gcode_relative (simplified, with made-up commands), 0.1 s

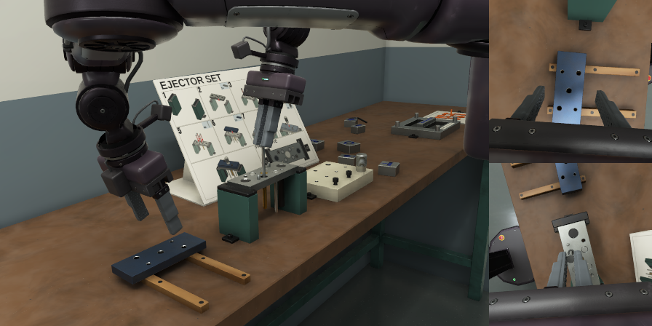R 495 13 173, 6 29 -95, 98 -17 1, 10. L 536 238 87, -1 -33 -94, -100 3 0, 75. Base. Camera -15 655 375, 63 -72 -29, -76 -65 -4

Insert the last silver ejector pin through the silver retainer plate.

T1 G91 G1 X0.3 Y0.8 Z-15.5 A0.0 B0.0 C0.0 S0.0
